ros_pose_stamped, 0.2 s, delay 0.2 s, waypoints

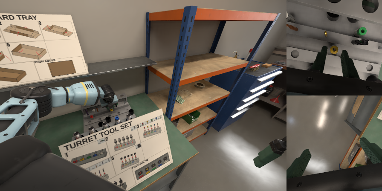R 319 -280 303, 0 1 -100, 17 99 1, 110. L 575 465 69, 26 26 -93, 72 -69 1, 31. Base. Camera 115 30 604, 76 28 -58, 34 -94 0
right_pose: {position: {x: 0.3193, y: -0.2795, z: 0.3030}, orientation: {x: -0.085, y: -0.996, z: -0.005, w: 0.002}}
right_gripper: {position: 0.1100}
left_pose: {position: {x: 0.5750, y: 0.4651, z: 0.0689}, orientation: {x: -0.903, y: -0.385, z: -0.175, w: 0.070}}
left_gripper: {position: 0.0310}
base: {forward: 0.0000, left: 0.0000, turn_left: 0.000}

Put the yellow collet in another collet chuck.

right_pose: {position: {x: 0.3187, y: -0.2787, z: 0.3031}, orientation: {x: -0.085, y: -0.996, z: -0.006, w: -0.001}}
left_pose: {position: {x: 0.5812, y: 0.4716, z: 0.0469}, orientation: {x: -0.904, y: -0.385, z: -0.176, w: 0.070}}
left_gripper: {position: 0.0000}
base: {forward: 0.0002, left: 0.0004, turn_left: -0.001}
